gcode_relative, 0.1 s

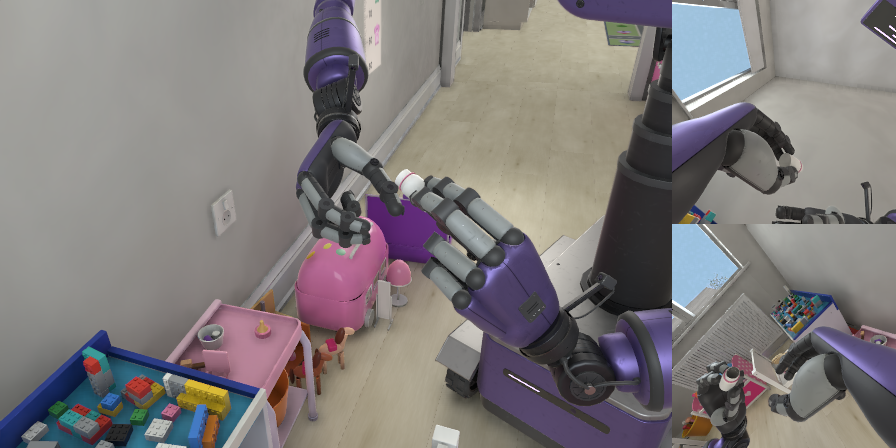R 559 -288 608, 8 95 -31, 96 -16 -24, 48, tips 26 45 218, 42 119 219, 11 119 219, -17 71 115, -37 68 105. L 567 -165 685, -3 -94 33, -62 -24 -75, 25, tips 26 -54 217, 42 -104 219, 11 -105 219, -18 -75 98, -39 -73 89. Camera 1165 252 1078, -59 -62 -51, -71 70 -4

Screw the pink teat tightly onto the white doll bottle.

T1 G91 G1 X1.8 Y-2.8 Z-7.4 A-3.1 B-0.4 C1.0 S48.4
T2 G91 G1 X0.0 Y0.0 Z0.0 A0.0 B0.0 C0.0 S9.7
